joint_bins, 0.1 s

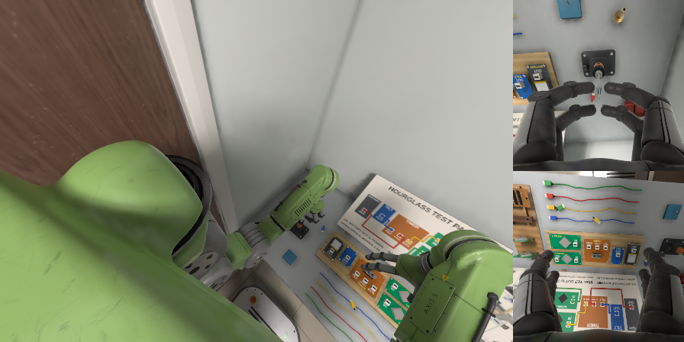R joints -1 -41 95 63 110 160 21, 416 -190 234, 0 0 -100, 0 100 0, 126, tips 18 -74 147, 18 74 147, -18 74 147, -18 -74 147. L joints -10 -1 36 77 121 147 31, 496 120 124, 0 0 -100, 17 98 0, 11, tips 19 14 130, 18 -13 131, -18 -11 130, -18 11 130. Torso joints 802. Base. Camera 90 51 833, 48 43 -77, 66 -75 0

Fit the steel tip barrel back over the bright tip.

128 128 128 128 128 128 128 255 128 128 128 128 128 128 128 128 128 128 128 128 128 128 128 128 128 128 128 38 128 128 128 128 128 128 128 128 128 128 128 128 128 128 128 128
